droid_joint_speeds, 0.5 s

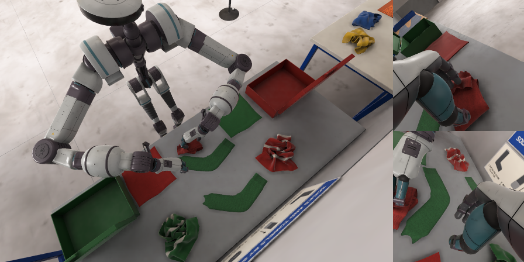R joints 82 62 -67 115 80 -56 -5, 640 -193 989, 0 0 -100, 58 81 0, 40, tips 21 28 153, 30 88 154, 6 88 154. L joints 73 39 -71 112 86 -65 -42, 526 -15 882, 0 -1 -100, 25 97 -1, 64, tips 21 -16 153, 30 -100 155, 6 -100 155. Torso joints 500. Base. Camera 948 -192 1988, -38 20 -90, 59 80 -7

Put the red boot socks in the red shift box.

[0.00, 0.00, 0.00, 0.00, 0.00, 0.00, 0.00, 0.66, 0.000, 0.000, 0.000, 0.000, 0.000, 0.000, 0.000, 0.000, 0.000, -0.05, -0.03, -0.03, -0.06, -0.04, 0.03, -0.08, 0.47, 0.000, 0.000, 0.000, 0.000, 0.000, 0.000, 0.000, 0.000, 0.000, 0.000, 0.000, 0.000, 0.000]
